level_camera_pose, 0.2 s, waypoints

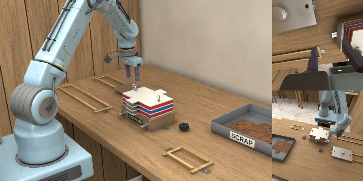R -54 498 1539, 1 100 0, 58 0 -82, 53. Base. Camera 634, -2 35 94, 100 5 0
R487625635501600500558500418053 B500500500

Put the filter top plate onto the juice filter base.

R487627648500600500557500418053
